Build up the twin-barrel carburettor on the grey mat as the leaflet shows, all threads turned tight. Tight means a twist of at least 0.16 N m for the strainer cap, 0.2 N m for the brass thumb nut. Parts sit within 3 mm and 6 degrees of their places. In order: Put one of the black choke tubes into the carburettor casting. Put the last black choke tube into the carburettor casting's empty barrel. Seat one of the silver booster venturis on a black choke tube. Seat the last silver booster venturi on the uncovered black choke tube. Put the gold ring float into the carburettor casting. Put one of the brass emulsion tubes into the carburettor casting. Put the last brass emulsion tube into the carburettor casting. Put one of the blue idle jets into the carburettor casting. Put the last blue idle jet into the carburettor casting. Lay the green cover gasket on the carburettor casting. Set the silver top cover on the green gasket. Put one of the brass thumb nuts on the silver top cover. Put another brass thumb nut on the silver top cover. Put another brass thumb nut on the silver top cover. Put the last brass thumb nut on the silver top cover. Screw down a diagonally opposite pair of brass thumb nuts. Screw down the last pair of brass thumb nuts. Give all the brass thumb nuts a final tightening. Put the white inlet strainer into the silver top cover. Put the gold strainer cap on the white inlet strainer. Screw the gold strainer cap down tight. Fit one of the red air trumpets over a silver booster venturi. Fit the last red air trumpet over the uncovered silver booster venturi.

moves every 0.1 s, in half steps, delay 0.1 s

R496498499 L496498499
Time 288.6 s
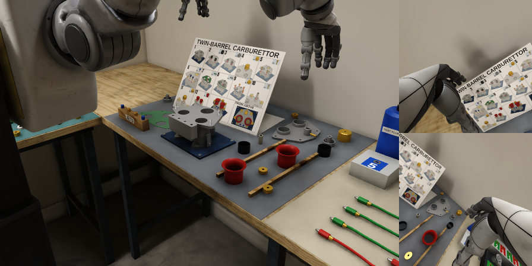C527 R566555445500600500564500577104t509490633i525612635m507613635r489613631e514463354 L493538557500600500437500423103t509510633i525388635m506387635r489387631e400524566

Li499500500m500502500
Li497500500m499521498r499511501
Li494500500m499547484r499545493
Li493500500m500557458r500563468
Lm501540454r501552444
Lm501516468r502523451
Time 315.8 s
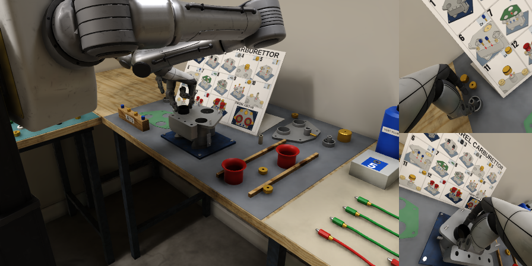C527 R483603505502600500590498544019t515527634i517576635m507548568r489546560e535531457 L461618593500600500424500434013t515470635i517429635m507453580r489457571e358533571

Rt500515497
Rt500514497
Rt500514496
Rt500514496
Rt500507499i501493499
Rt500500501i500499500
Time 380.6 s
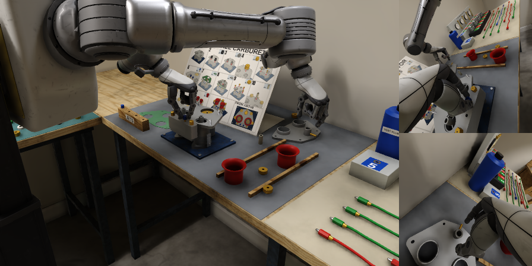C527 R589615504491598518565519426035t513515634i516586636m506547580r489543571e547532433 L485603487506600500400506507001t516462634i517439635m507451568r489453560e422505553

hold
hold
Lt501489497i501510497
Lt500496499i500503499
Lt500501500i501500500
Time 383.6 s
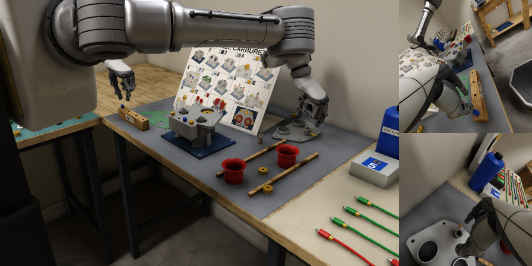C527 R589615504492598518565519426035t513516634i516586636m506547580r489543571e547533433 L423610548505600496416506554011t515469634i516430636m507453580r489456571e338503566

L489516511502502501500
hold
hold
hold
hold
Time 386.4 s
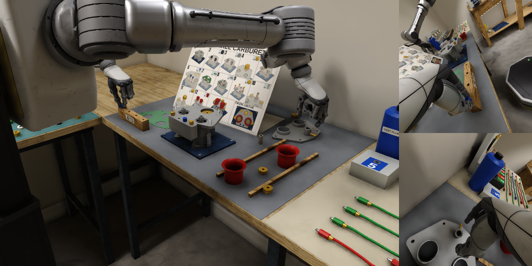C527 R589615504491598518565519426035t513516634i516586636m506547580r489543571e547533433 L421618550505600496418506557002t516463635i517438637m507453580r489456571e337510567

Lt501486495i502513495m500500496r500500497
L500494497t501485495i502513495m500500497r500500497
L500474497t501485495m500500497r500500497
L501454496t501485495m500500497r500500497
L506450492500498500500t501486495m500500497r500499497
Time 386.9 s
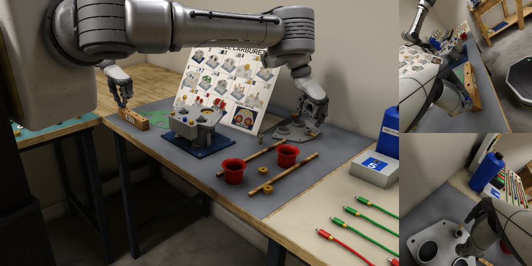C527 R589615504491598518565519426035t513516634i516586636m506547580r489543571e547533433 L421617551505600497418506556001t516462634i517439635m507452575r489456566e337509566

L516456482500494500500t501486495m500500497r500499497
L538460461500490500500t501486495m500500497r500499497
L558464441500486500500t501486496m500500497
L570464430500484500500t501486496m500500497r500499498
L573464425500482500500t501486496m500499497
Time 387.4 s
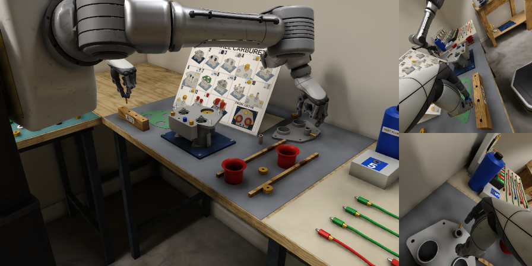C527 R588615504492598518565519426035t513515634i516586636m506547580r489543571e547533433 L429605543505600497414506550001t516462634i517439635m507452570r489455562e341500566

L574464424500482500500t501486495r500498499
L572466424501482498500t501486495
L572468424500480497500t501486495
L573468425500480497500t500486495
L574470424501482498500t500486496e615482488
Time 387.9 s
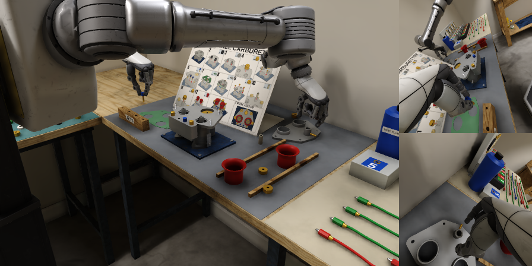C527 R589615504491598518565519426035t513515634i516586636m506547580r489543571e547533433 L449596523505600498406506534001t516462634i517439635m507451568r489453560e364494568

L574474424500482500500t500486496e619482481
L576478422498482499500t500486496e618488475
L574482424500482497500t500486495e617494467
L572494427501482498500t500486495e616504461
L564506433501484498500t500486495e606516461
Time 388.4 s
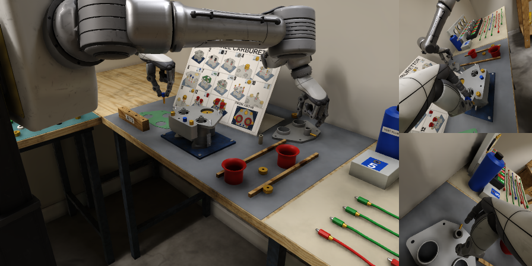C527 R589615504491598518565519426035t513516634i516586636m506547580r489543571e547532433 L470590503505600498402505518001t516462634i517439635m507451568r489453560e396488562

L543522455500488497500t500486495e575532475
L521534476500492497500t500486495
L506530492500496497500t500486495
L498514499t500486496
L497504500t500486496
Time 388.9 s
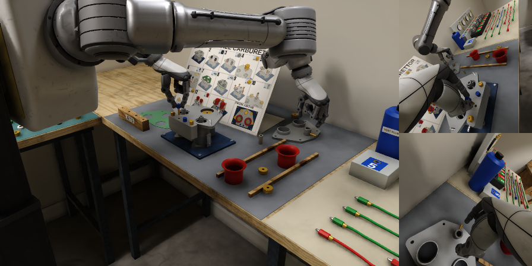C527 R589615504491598518565519426035t513516634i516586636m506547580r489543571e547532433 L480596492506600499400506508001t516462634i517439635m507451568r489453560e414495555

Lt500486496
Lt500486495
Lt500486495
Lt500486495
Lt500486495
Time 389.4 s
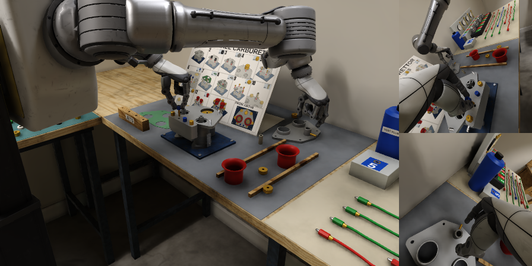C527 R589615503491598518565519426035t513516634i516586636m506547580r489543571e547532433 L481597492506600499401506508001t516462634i517439635m507451568r489453560e414496556

L494498501t500486495
L493498502t500486495
Lt500486496
Lt500486496
Lt500486496
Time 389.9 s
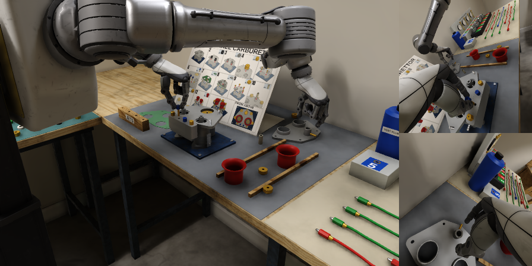C527 R589615504491598518565519426035t513516634i516586636m506547580r489543571e547532433 L480597493506600499401506508001t516462634i517439635m507451568r489453560e414496556

Lt500486495
L498500499502500501500t500486495
L498500499502500504500t500486495
L497502498502500504500t500486495
L497508498t500486495
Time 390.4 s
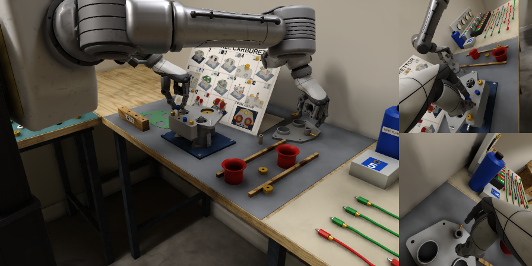C527 R589615504491598518565519426035t513516634i516586636m506547580r489543571e547532433 L480597493505600500400505508001t516462634i517439635m507451568r489453560e415495555

L497510500t500486495
L497508500t500486496
L497504500t500486496
Lt500486496
L496500499t500486495
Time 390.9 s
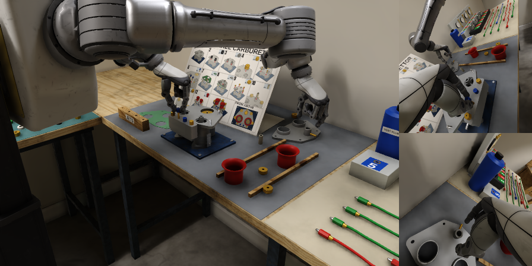C527 R589615504491598518565519426035t513516634i516586636m506547580r489543571e547532433 L480599493504600500400504508001t516462634i517439635m507451568r489453560e416497555

Lt500486495
Lt500486495
L497502500t500486495
L497510500t500486495
L497518498t499486495
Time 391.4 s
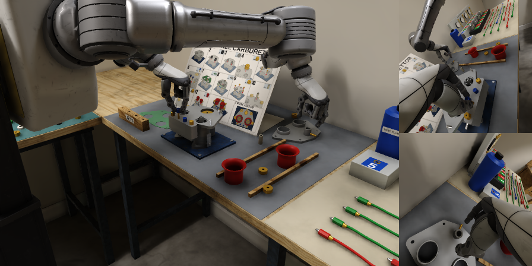C527 R589615503491598518565519426035t513516634i516586636m506547580r489543571e547532433 L480600493504600500400504508001t516462634i517439635m507451568r489453560e416498555

L497520498t499486495
L497514500t499486495
L497508500t499486496
Lt499486496
L496500499t499486495
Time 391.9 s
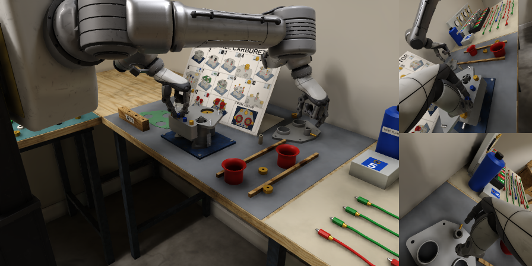C527 R589615504491598518565519426035t513516634i516586636m506547580r489543571e547532433 L480604493504600500400504508001t516462634i517439635m507451568r489453560e416502556

Lt499486495
Lt499486495
Lt499486495
Lt499493498i501507498
Lt500501500i500501500
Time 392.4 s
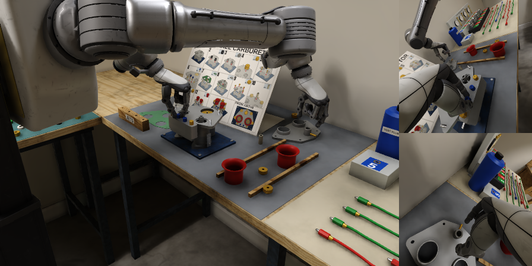C527 R589615504491598518565519426035t513516634i516586636m506547580r489543571e547532433 L480604493504600500400504508001t517462634i517439635m507451568r489453560e416503556

Li500499500
hold
Lt500501500i500499500
hold
Lt499505500i499495500m500500501
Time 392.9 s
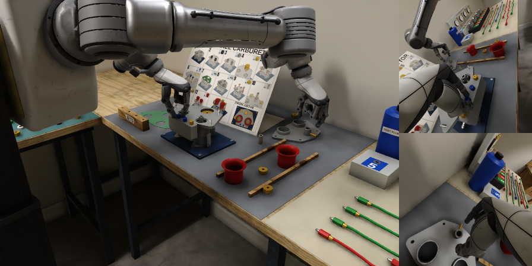C527 R589615504491598518565519426035t513516634i516586636m506547580r489543571e547532433 L480604493504600500400504508004t516464634i517436636m507451567r489453560e416503556

Lt499508500i499490499m500500502r500502505
L497484500500498500500t498511500i499488500m500502507e501478496
L498460503497494500500t498511500i500488500m499502509r500501506
L489446517494486501500t498511500i500489500m499500505r500501506
L475448542493478502500t498511500i500490500m500499504
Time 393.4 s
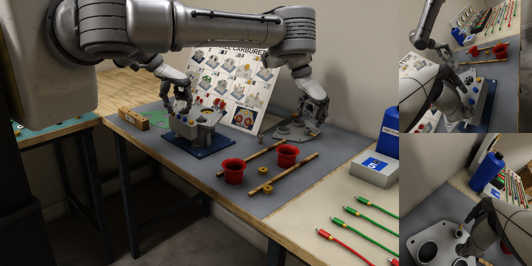C527 R589615504491598518565519426035t513516634i516586636m506547580r489543571e547532433 L480599494504600499400504505023t514477634i516422635m507453576r489455566e416498555

L464464566492472501500t499507500i500493500m500500504r500501504e424472530
L456486582489468501500r500501502e411496537
L453510587487466500500e407518542
L454524588488466499500e409534538
L455534584488468499500e414542532
